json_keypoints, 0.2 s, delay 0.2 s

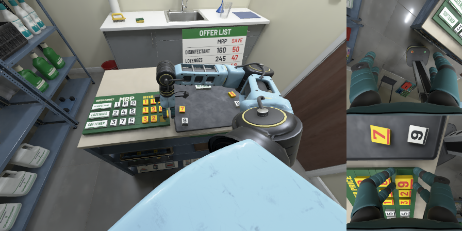R 391 -251 67, 0 0 -100, -84 54 0, 35, tips 19 -26 131, 19 26 131, -19 26 131, -19 -26 131. L 473 273 276, 0 0 -100, 0 -100 0, 112, tips 19 66 131, 19 -66 131, -19 -66 131, -19 66 131. Base. Head -40 54. Camera 110 -47 527, 44 -37 -81, -64 -77 0
{"right": {"points": [391.2, -250.7, 186.9, 414.2, -265.7, 66.9, 367.8, -236.0, 67.0], "thumb": [18.6, -25.6, 131.1], "index": [18.6, 25.7, 131.2], "middle": [-18.6, 26.4, 131.3], "ring": [-18.6, -26.5, 131.3]}, "left": {"points": [473.2, 272.8, 396.4, 473.0, 207.0, 276.4, 473.0, 338.7, 276.4], "thumb": [18.6, 66.1, 131.0], "index": [18.6, -66.1, 131.0], "middle": [-18.6, -66.1, 131.0], "ring": [-18.6, 66.1, 131.0]}, "base": [0.0, 0.0, 0.000], "head": [-0.698, 0.948]}

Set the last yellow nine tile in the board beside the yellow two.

{"right": {"points": [397.0, -234.4, 175.3, 420.9, -249.4, 55.5, 374.8, -219.7, 55.1], "thumb": [18.6, -25.6, 130.7], "index": [18.6, 25.5, 130.5], "middle": [-18.6, 21.9, 130.3], "ring": [-18.6, -21.0, 130.4]}, "left": {"points": [472.5, 272.7, 396.8, 472.4, 206.9, 276.7, 472.3, 338.6, 276.8]}, "base": [-0.1, 0.0, 0.000]}
